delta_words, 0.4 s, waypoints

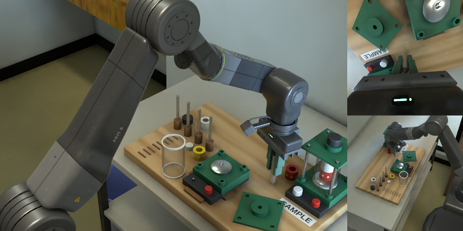R 243 865 961, -1 100 0, -44 0 90, 15. Base. Camera 946, 0 59 80, 100 0 0

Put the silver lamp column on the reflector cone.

R left 6 up 37 away 1 ccw 10 close 15 B500500500
